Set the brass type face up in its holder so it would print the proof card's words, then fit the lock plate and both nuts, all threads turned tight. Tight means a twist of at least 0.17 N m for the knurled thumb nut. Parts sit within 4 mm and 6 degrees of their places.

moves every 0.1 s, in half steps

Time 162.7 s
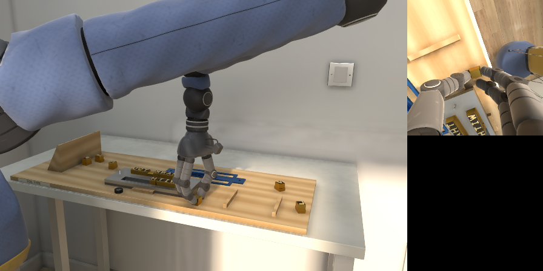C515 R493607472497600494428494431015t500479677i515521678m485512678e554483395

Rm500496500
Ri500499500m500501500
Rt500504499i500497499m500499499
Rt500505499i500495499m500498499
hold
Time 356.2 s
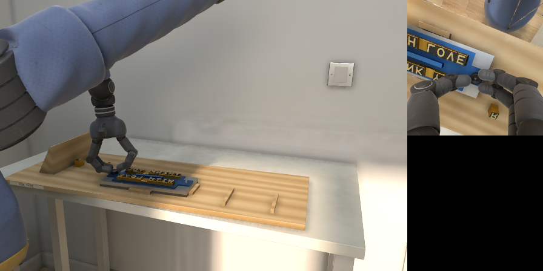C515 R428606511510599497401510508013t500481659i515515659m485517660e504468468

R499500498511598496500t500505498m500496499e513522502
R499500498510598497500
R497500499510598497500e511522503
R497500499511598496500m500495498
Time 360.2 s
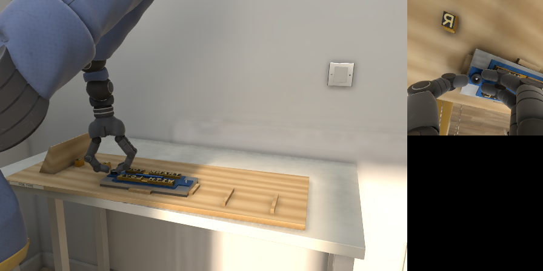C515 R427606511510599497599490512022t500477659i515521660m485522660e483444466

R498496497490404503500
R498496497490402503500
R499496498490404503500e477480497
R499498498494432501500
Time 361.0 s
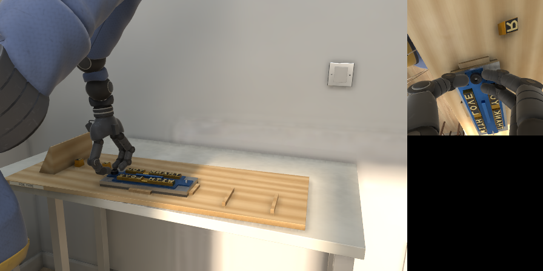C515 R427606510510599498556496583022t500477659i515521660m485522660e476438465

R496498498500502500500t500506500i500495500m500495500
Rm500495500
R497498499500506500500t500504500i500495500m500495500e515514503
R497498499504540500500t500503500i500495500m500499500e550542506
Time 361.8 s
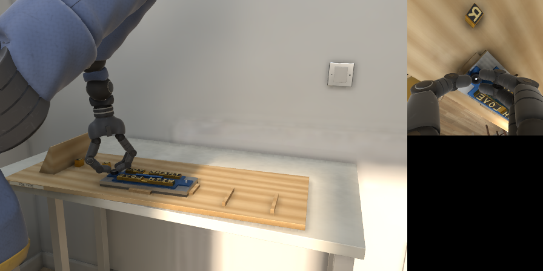C515 R427606511510599497594491532013t500482658i515517660m485518660e486446466

R497498499512598497500m500496498e524526505
R497498499510598497500
R497498499510598497500
R497498499510598497500e521526504
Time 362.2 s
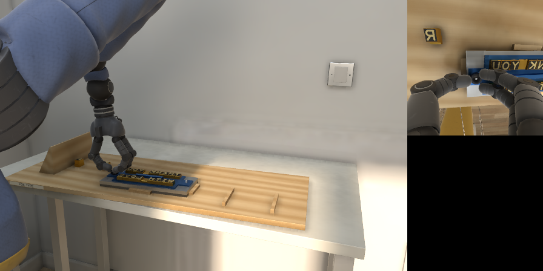C515 R427606511510599497594489469013t500482658i515517660m485518660e491451467

R497498499510598497500i500497498
R497500499511598496500e521526504
R497500499511596496500m500497499
R497498499510596497500e520524502
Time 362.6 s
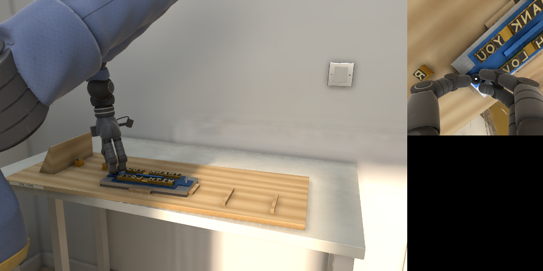C515 R428606511510599497549492413013t500481658i515517660m485518660e495456468

R497498499511598498500
R497498499511598496500e522524501
R497498499511596496500e515522503
R497498499510596497500
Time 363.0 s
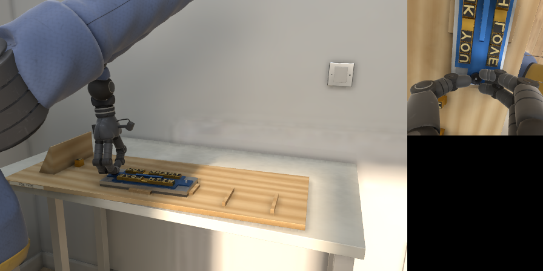C515 R428606511510599497480499402013t500481658i515517660m485518660e499461468

R497500499510598497500e517522502
R499500498511598498500
R499498498511598496500
R499500498510596497500e515524503
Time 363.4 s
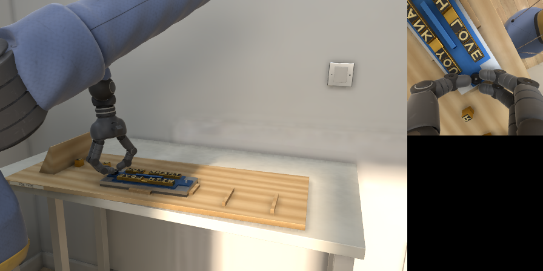C515 R428606511510600497415507448013t500481659i515516659m485518660e502466468

R497500499510596497500e505510501
R497500499510594497500e502502499
R497498499510590497500
R499498498510592497500i500498500e512516500
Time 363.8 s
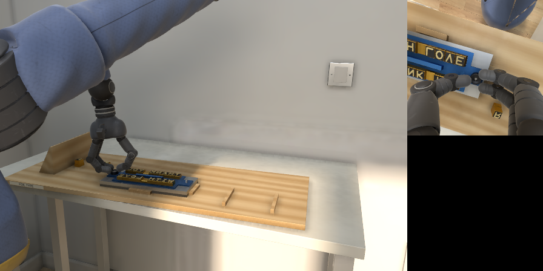C515 R428606511510599497402510515013t500481659i515516658m485517660e503467468

R499500498510596497500
R497500499511596496500e514524504
R497500499511596496500e513522502
R497500499510598497500
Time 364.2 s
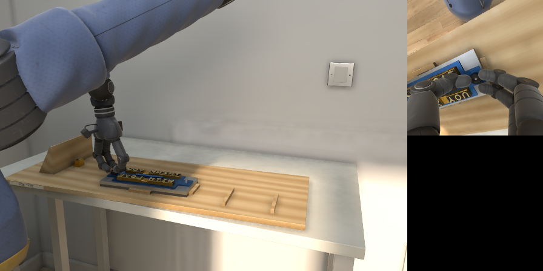C515 R428606511510599497429509570013t500481659i515516658m485518660e505471468

R497500499511598498500e512520500
R497500499511590498500
R499500498507558496500
R499500498
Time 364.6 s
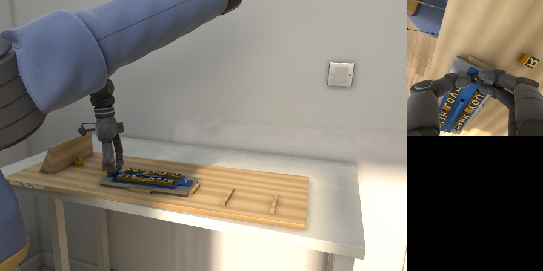C515 R428606511510599498491503600013t500481658i515515658m485518660e507474469

R499500498500502500500
hold
Rt500503499i500499501m500498499
Rt500501499i500499500m500499499
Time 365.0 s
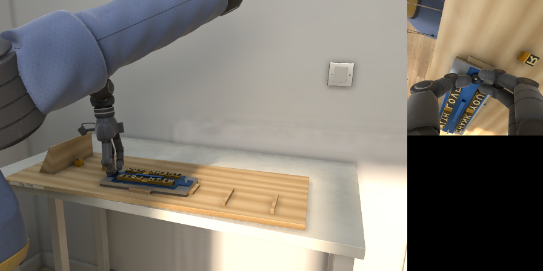C515 R428606511510600498492503600013t500481658i515515658m485518660e507475469

R499500498499494498500t500499500i500501500m500501500
R499500498496462500500t500497500i500502500m500502500
R499500498492426502500t500496500i500504500m500504500e496488498
R499498498490406503500
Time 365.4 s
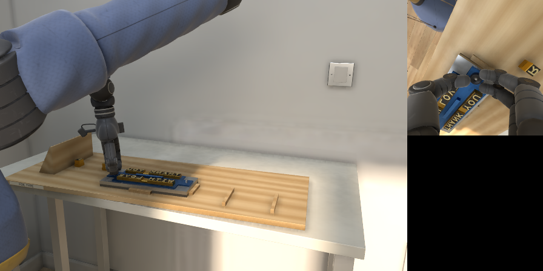C515 R428607511510599497474505596016t500479658i515517658m485519660e507473468

R499496498489402502500i500503501e492482498
R497498499489402502500i500502501
R498496501489402502500i500502501e492484498
R501496502490404503500e493482495
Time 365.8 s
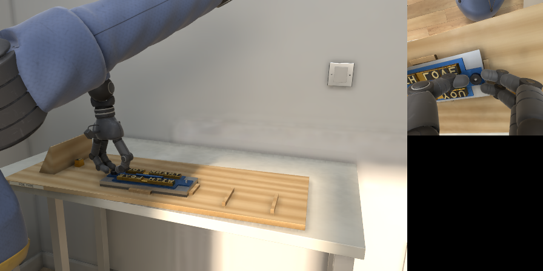C515 R428606511510599497412510547021t500477658i515520659m485522660e504469468

R499498503490404503500i500501501
R498498501489404502500e490482499
R498498501489402502500
R496496500490402503500e487480498
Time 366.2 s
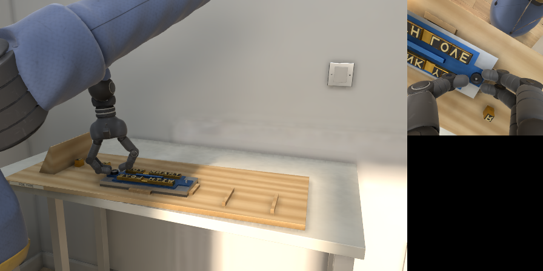C515 R429606511510599497401509486022t500477658i515521660m485522660e502465468

R496498500490402503500
R496498500489404502500
R496498500489404502500e484482500
R496496500490402503500
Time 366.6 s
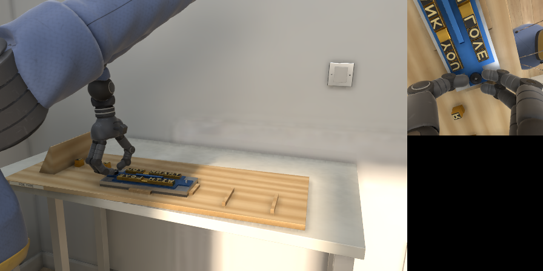C515 R428607511510599497443503418022t500477658i515521660m485522660e498460468

R497496499490402503500e485480497
R496498500490404503500
R496498500489404502500e482480501
R495498499489404502500
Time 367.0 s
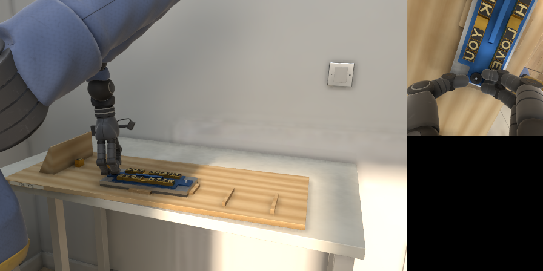C515 R428607511510599497512496401022t500477658i515521660m485522660e494455468

R496496498490402503500e482478497
R496498498490402503500
R496498498490402503500
R496498498489404502500e481482499
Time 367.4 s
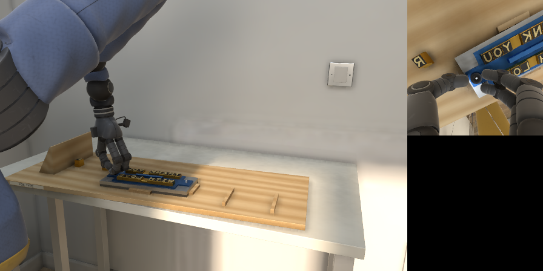C515 R427607511510599497575491434022t500477658i515521660m485522660e490451467

R497496499489404502500
R495496499490402503500e480480498
R498498497490402503500
R498498497490404503500
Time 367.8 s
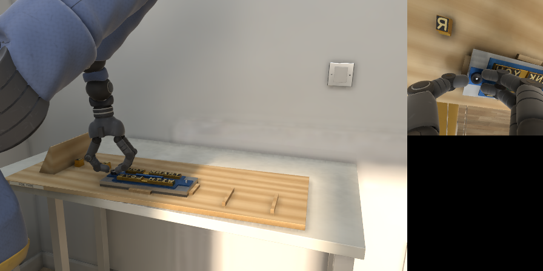C515 R427606511510599497599490501022t500477658i515521660m485522660e485446467

R499498498489404502500e478482499
R499496498489404502500
R496496498490402503500e475478496
R498498497490412503500
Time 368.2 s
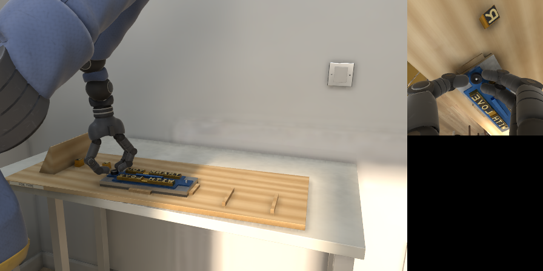C515 R427607510510599497574494567022t500477658i515521660m485522660e479441466

R499496498494448501500
R499498498498482501500
hold
R497498499
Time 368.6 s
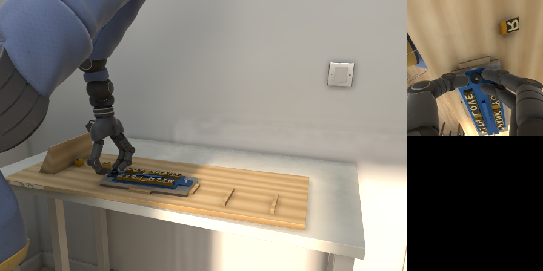C515 R427606510510599497556497583022t500477658i515521660m485522660e478439465

Rt500505501i500495500m500495500
hold
Ri500495500m500495500
Rt500504500i500495500m500499500
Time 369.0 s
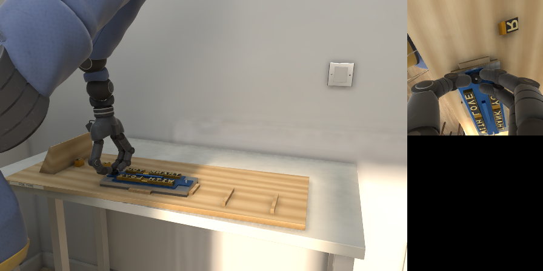C515 R427606510510599497556497583014t500481659i515517660m485519661e478439465

R497498499502510499500t500499500i500499500e515516505
R495500499505544497500t500500499i500498499m500498499e564562512
R496500500508578498500t500502498i500497498m500496498e584584514
R498502501511594498500t500503497m500494497
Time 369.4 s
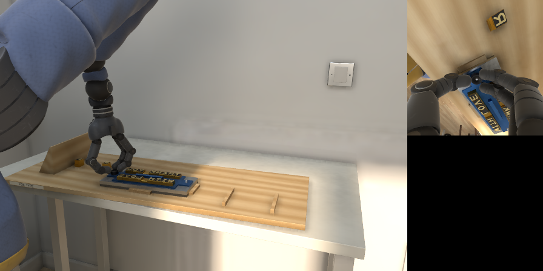C515 R427606511510599498572494569014t500481659i515516660m485520661e489449467

R497500499510598497500t500503498i500496498m500494497
R496498498510600497500i500497499
R496498498510598497500e516526504
R496500498510598497500
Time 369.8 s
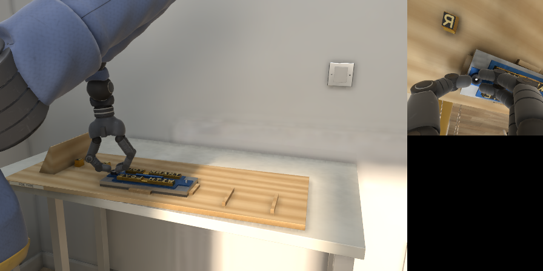C515 R427606511510599497599490503013t500482658i515516660m485519661e494455467

R496500498511598496500
R496498498511598496500e518526503
R496500498510598497500m500494498
R496500498511598498500e518526503
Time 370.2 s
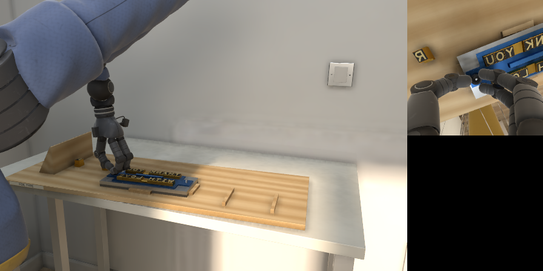C515 R428606512510599497570491430013t500482658i515516661m485519660e497460468

R496500498512598497500
R496500498511598496500
R496498498510598497500e515526503
R496500498510598497500
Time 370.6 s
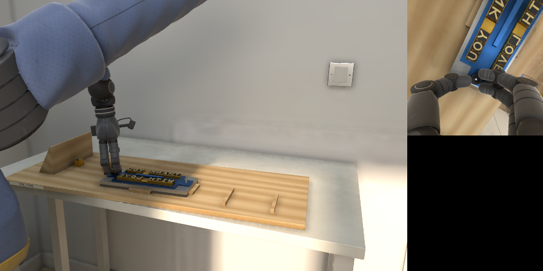C515 R428606511510599497515496401013t500482658i515515661m485518660e501464468

R496500498510598497500e514524501
R497498499510594497500e507510500
R497498499510592497500e502502499
R497498499510592497500
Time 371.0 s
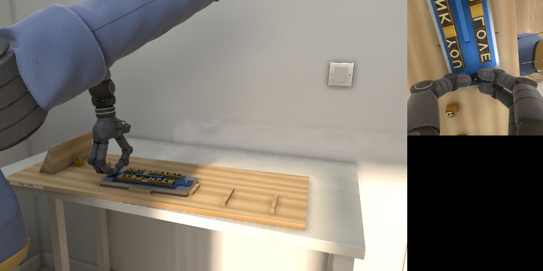C515 R428606511510599497441503420013t500481659i515515660m485518660e503467468

R497498499511594496500e512518500
R498500501511598496500t500505498i500498498m500497500
R498500501511598496500e515524503
R498498501511598498500e513520499
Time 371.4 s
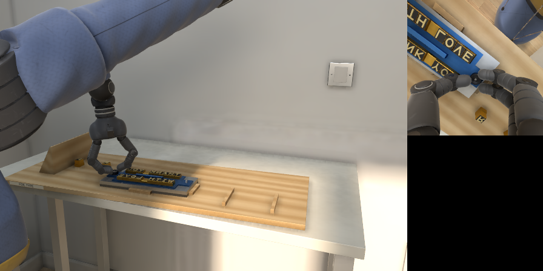C515 R428606511510599497405508469013t500481659i515515659m485517660e505471468

R497500499511598498500
R497500499510598497500
R497500499510598497500e511524503
R497500499511598496500
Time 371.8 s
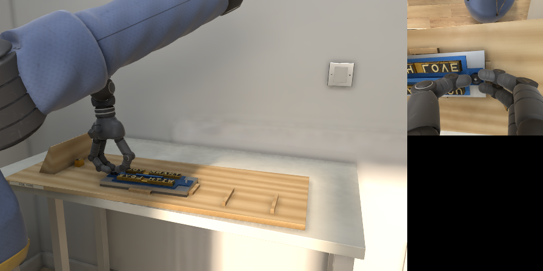C515 R428606511509600497413509548012t500481659i515515659m485518661e507475468

R497500499511598496500e508518502
R497500499510598497500
R499500498510592497500
R499500498506558499500
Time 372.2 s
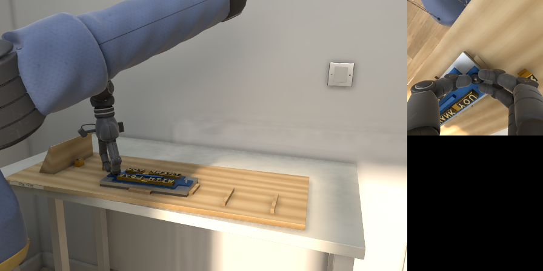C515 R428606510510599497465506593012t500481659i515515659m485518662e509479469

R499500498502522499500e502502499
hold
hold
R499500498502500499500t500503497i500498500e501494497
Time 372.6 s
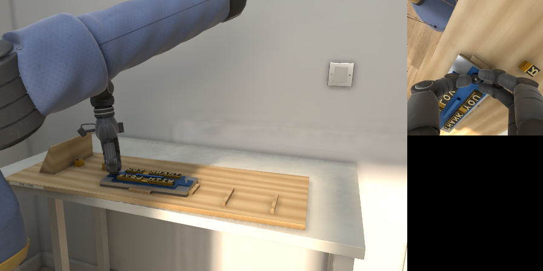C515 R428606510510599497474505596012t500482659i515515659m485518662e509478469

Rt500501499i500499500m500499499e496484498
Rt500499500i500501500m500501500e492478498
R499498498500494500500t500498500i500502500m500503500e491478496
R500498500496462500500t500496500i500504500m500504500e491478496
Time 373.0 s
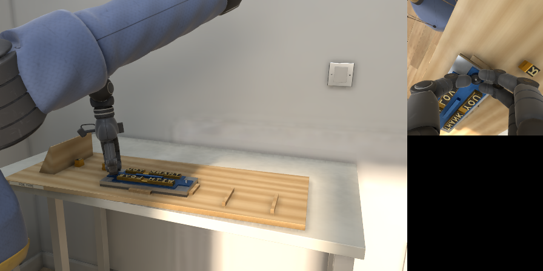C515 R428607510510599498473505596014t500481659i515516658m485519661e507474469

R500498500491426501500t500496501i500504501m500505500
R500498500489406502500t500497500i500504501m500503500
R498496501490402503500m500501499e495484496
R498496501490402503500m500499499
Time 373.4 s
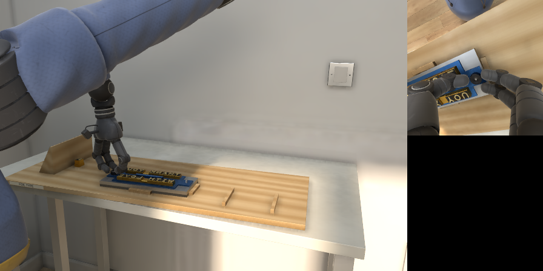C515 R428607511510599498422509561022t500477659i515520659m485523661e505470468

R497496499489402502500e489480497
R497498499489404502500
R498498501489406502500i500501501e503504501
R498498501489410502500
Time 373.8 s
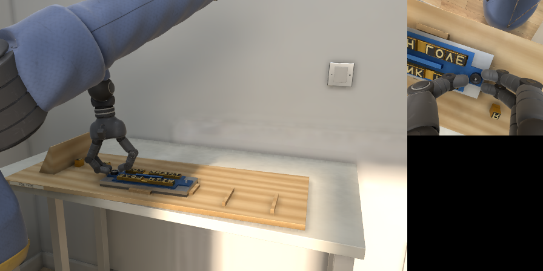C515 R428606511510599497401510494022t500476659i515521660m485522661e503467468

R498498501490410503500e495490499
R497498502490408503500
R496496500489404502500
R496498500489402502500e487484501
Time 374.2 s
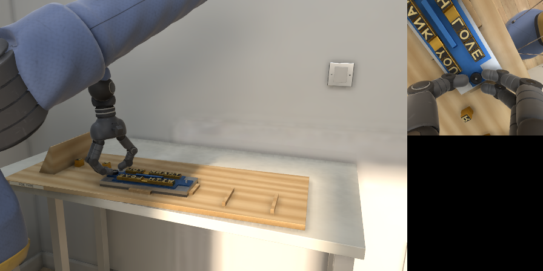C515 R428606511510599497427505432023t500476659i515521660m485522661e501464468

R496498500490402503500
R497498499490402503500e487480498
R497498499490402503500
R496498500492424502500
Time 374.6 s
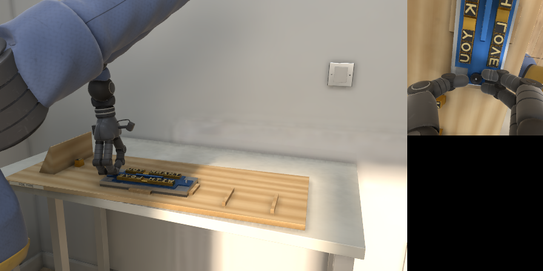C515 R428607511510599497491498400023t500476659i515521660m485522661e497459468

R496498500496462500500
hold
hold
R496498498t500505500i500496500m500495499
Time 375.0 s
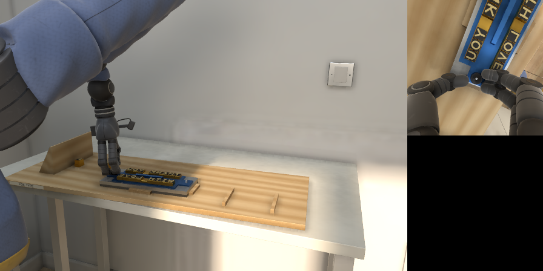C515 R428607511510599497508496400023t500476659i515521660m485522661e496458468

R494498497502502499500i500495500m500494499
Rt500505500i500495500
R496498500t500503500i500495500m500495500
Rt500498499i500500499m500495500
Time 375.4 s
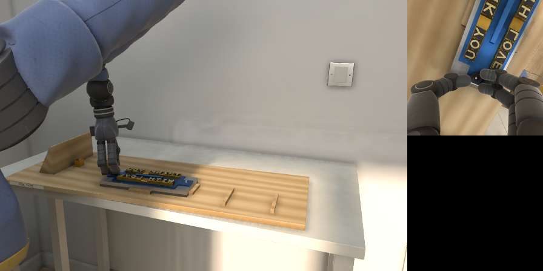C515 R427607511510599497507496400014t500481659i515518661m485516660e496458468

Rt500498499m500495500
Rt500500499i500498499m500500499
Rt500506498i500494498m500497498
Rt500511495i500490496m500493496
R497498499500502500500t500513494i500487494m500490495
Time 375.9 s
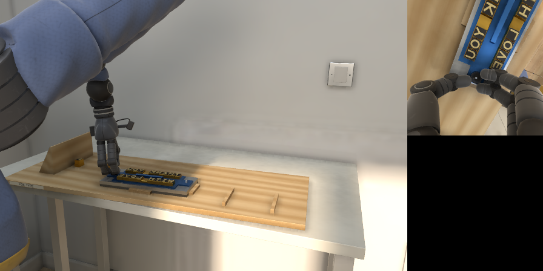C515 R427607511510599497507496400012t500481658i515519661m485513660e496458468

R497498499500512500500m500491495
R497498499503526501500t500513493i500486493m500491495e506508499
R498500501506544499500
R498500501506556499500
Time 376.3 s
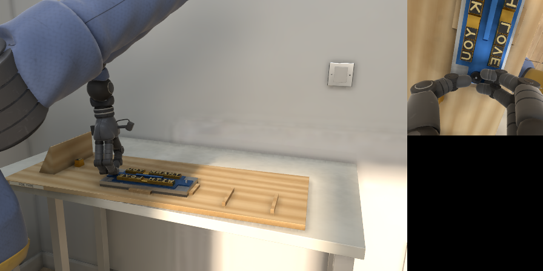C515 R427607511510599497483499401012t500482659i515519661m485513660e497459468

R498500501506550499500
R498500501503538498500
R497500499502522499500
Re502502499
